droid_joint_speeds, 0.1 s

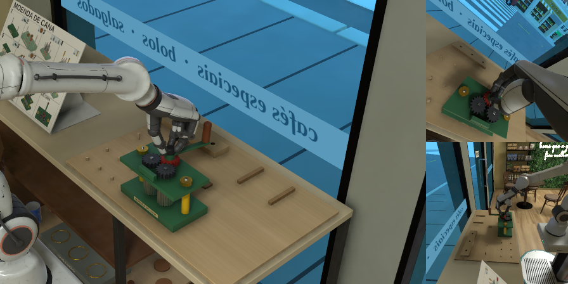R joints 3 -18 127 -6 39 -15, 527 6 191, 2 0 -100, 100 0 2, 12, tips 21 49 176, 33 82 178, 8 82 178, -14 61 80, -31 59 73. Torso joints 506. Base. Camera -379 -1063 1176, 58 58 -57, 73 -68 5

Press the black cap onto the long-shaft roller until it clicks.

[0.01, 0.01, 0.03, 0.03, -0.05, 0.00, 1.00, 0.000, 0.000, 0.000, 0.000, 0.000, 0.000, 0.000, 0.000, 0.000, 0.000, 0.000, 0.000, 0.000, 0.000, 0.000, 0.000, 0.000, 0.000, 0.00]
